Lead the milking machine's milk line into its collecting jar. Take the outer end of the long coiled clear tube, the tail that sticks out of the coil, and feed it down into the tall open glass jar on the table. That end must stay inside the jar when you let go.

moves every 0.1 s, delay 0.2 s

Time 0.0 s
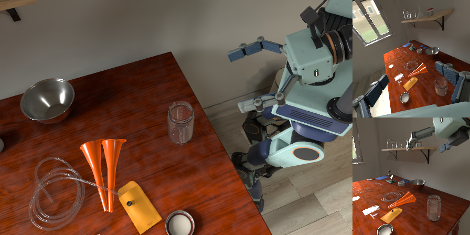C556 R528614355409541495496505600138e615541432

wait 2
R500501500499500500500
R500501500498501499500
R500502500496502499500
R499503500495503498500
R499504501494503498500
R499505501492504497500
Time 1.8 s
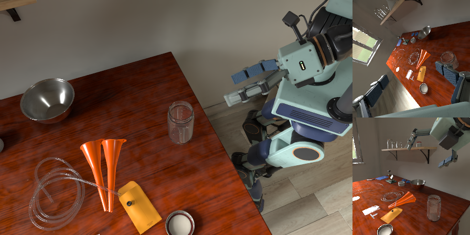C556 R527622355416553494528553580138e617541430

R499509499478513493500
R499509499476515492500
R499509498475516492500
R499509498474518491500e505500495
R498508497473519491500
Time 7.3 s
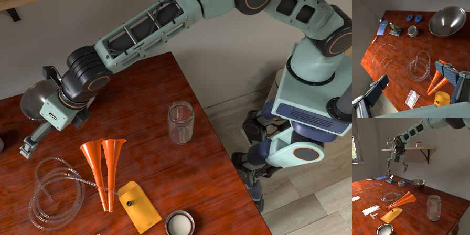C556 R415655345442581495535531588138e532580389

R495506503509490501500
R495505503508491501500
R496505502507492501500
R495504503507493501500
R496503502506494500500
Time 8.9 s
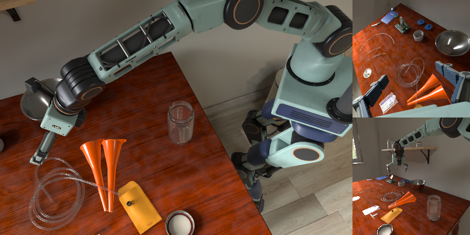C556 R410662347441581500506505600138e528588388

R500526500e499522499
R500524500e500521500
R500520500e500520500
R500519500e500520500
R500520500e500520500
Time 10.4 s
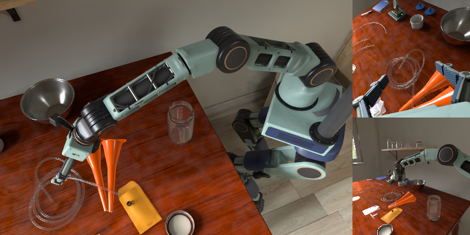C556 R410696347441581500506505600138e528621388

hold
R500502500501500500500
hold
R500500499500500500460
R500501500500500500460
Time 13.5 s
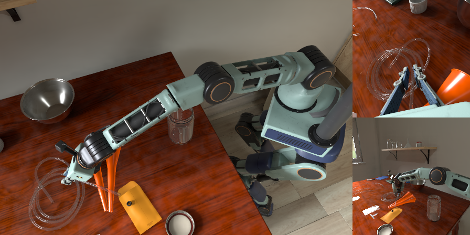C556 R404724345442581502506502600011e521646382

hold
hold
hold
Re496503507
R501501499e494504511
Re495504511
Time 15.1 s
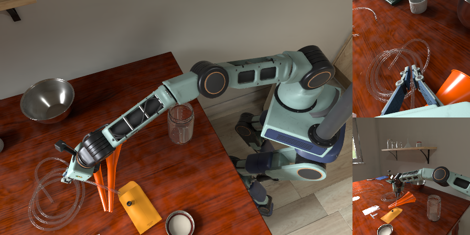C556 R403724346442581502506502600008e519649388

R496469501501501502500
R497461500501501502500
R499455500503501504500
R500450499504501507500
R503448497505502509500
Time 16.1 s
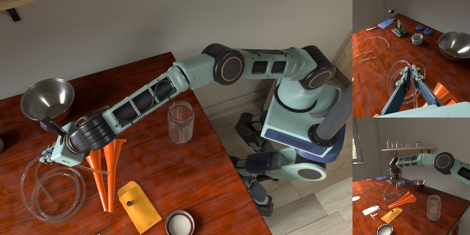C556 R402683346428568513511493599008e527629385

R526462517507503509500
R531465523507502509500
R533467526506502508500
R534468527506503507500
R534469527506503507500
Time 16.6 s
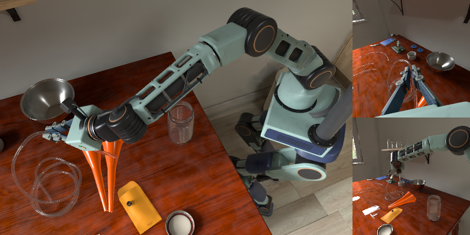C556 R414660352416550523517483597008e542605388

R534469527506503508500
R534470527506503507500
R534471526507503507500
R534472525507503508500
R535474526506503508500
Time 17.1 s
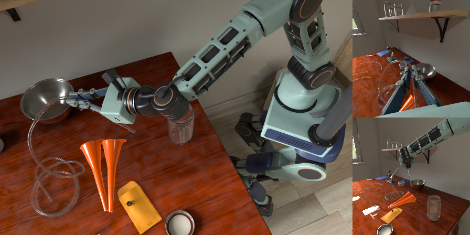C556 R433643367411533530523476594008e563587394

R536481525506503508500
R537489523507504508500
R537500521508504508500e514495509
R538509520509504509500e506497507
R537516519509505509500
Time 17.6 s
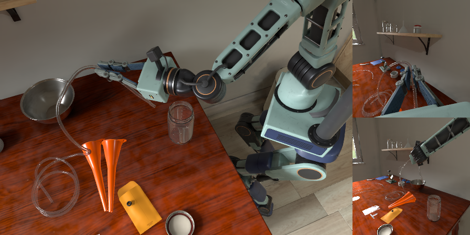C556 R453631381408515537531469590008e580579401

R535521515508505508500
R530520512507504507500
R523515510505503505500
R515511507503503504500
R509507503502502502500
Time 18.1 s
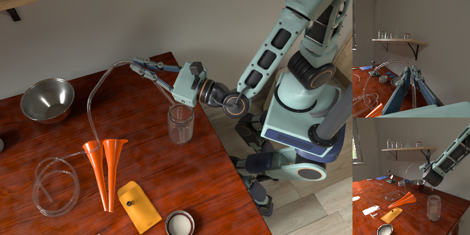C556 R473639391410494542541462583008e581579402

R504504501
hold
hold
hold
hold
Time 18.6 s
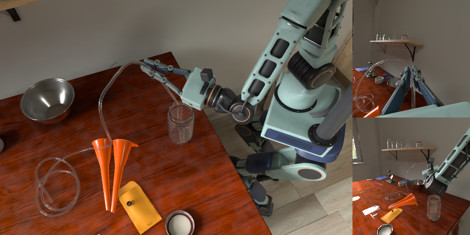C556 R478642393411490544545461580008e578580400

hold
R500500500500500501500
hold
hold
hold
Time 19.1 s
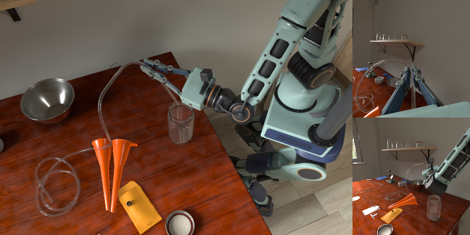C556 R478642393411489544545461580008e578580400

hold
hold
hold
hold
hold
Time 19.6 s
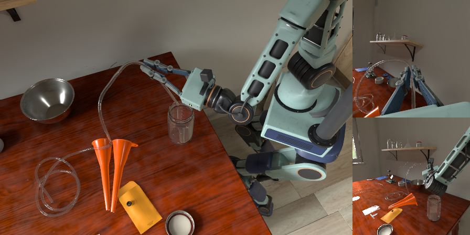C556 R477643393411489544545461580008e578580400

hold
hold
hold
hold
R502503500
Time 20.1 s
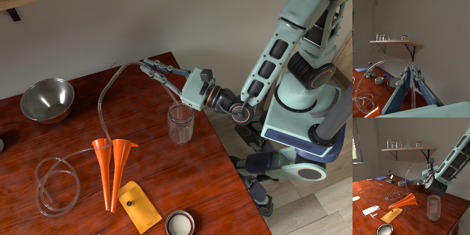C556 R477642393411489544545461580008e578580400

R503507499
R506514496501500501500
R509522495
R512529493502500502500
R514533492502500502500
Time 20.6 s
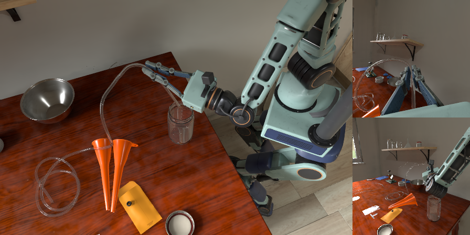C556 R479646392411489544545461580008e575581398

R513534492502500502500
R513535493502499502500
R511533494502499503500e476526469
R510530494502499503500e484528463
R509528494503499503500e491528461
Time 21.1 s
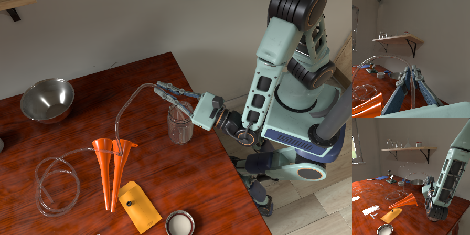C556 R486663388411484543545459579008e559592386

R507527496503499503500e496529460
R506523496502500502500e499526466
R505518497501500502500e501521472
R503512498501500501500e503515480
R502507498e504508489
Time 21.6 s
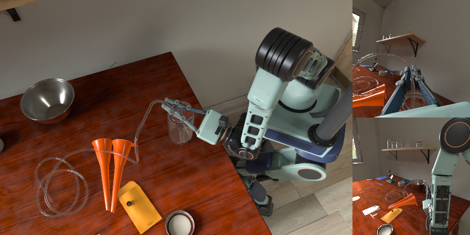C556 R491679385411476539546458578008e554607366

R501503500500500500500e503503495
hold
hold
hold
hold
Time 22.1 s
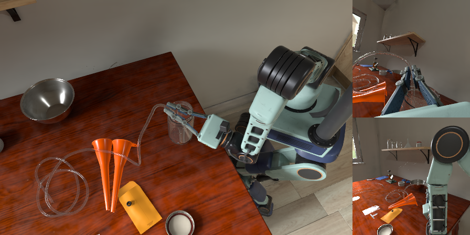C556 R492682385412474539546458578008e555612359

R500500500500499500540
R500500500500499500540
R500500500500500500540
R500500500500501500540
R500500499500500500540
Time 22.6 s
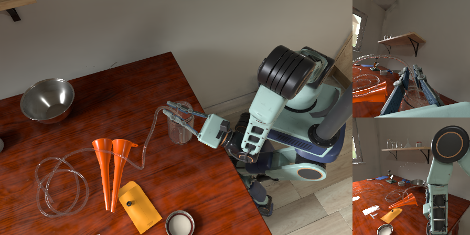C556 R492682385411474538546458578022e555612359

R500500499500500500527
hold
hold
R501500500
R503500499e506500495
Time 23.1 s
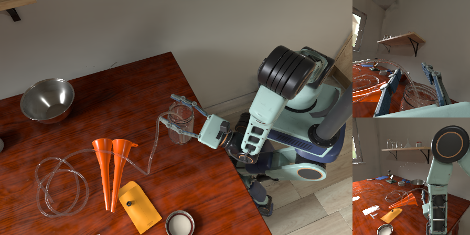C556 R492682385411474539546458578069e556612359

R508499497e512499490
R513499494e518499487
R518498492e525498484
R523496490500499499500e532496483
R526492488e539492485
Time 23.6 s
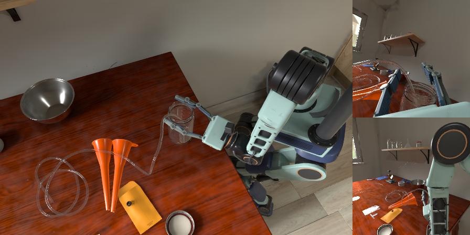C556 R496682383411474538546458578069e560612356

R529488487e541488490
R527486488e532486499
R524485490
R517489493
R511493496
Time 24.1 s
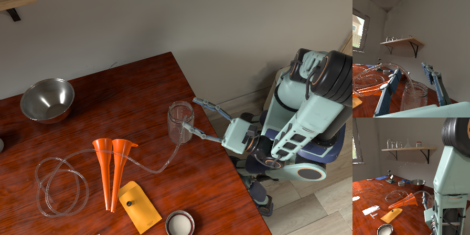C556 R511676377411475537545457579069e579606350

R505496497
hold
hold
hold
R498501501
R496502502
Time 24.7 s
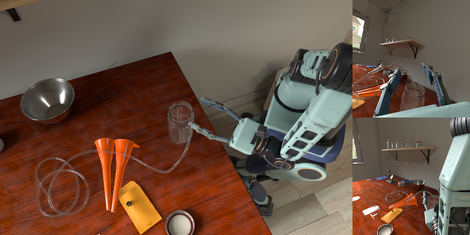C556 R515673375411475538545457578069e584603352

R493504504
R489507506500501501500
R484509509
R481511510
R481511511
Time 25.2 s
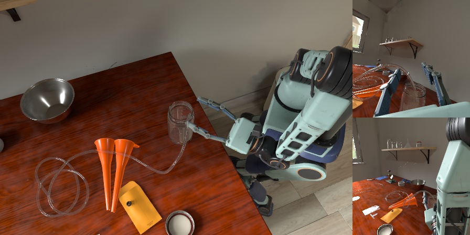C556 R512675376411474538546458578069e581605350

R481510510500500500500
R481508509
R482506509
R485504507
R488503506
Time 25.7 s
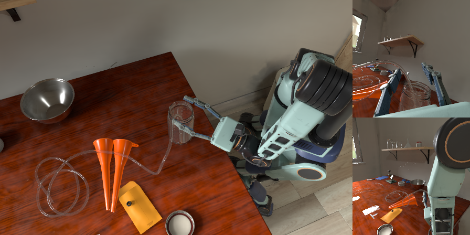C556 R501681382412474539547458578069e572612348

R492502504
R496501502
hold
R500500500500501500500
hold
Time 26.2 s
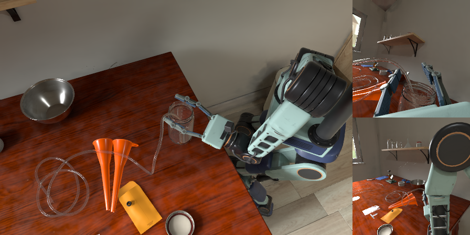C556 R495682385412474539546458578069e568613349

hold
hold
hold
hold
R500500500500500500540
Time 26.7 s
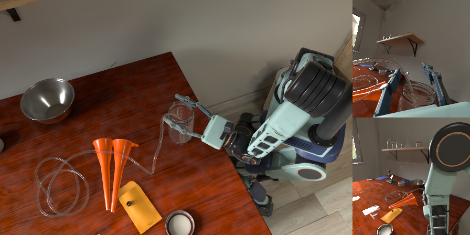C556 R495682385412474539547458577069e568613349

R500500500500500500540
R500500500500500500540
R500500500500500500540
R500500500500500500540
R500500500500500500532
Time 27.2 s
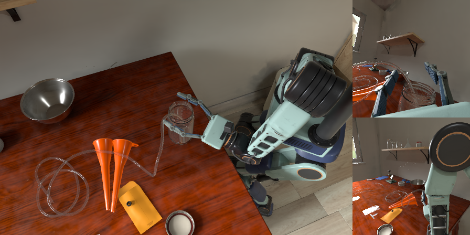C556 R495682385412474539547458577093e568613349

hold
hold
hold
R501500499
R503501498
R507502494500499500500
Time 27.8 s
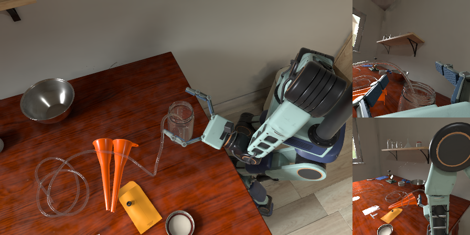C556 R495682385412474539547458577138e568613349

R511503491
R518502488
R523502487
R528501486499500500500
R530501486e525500490
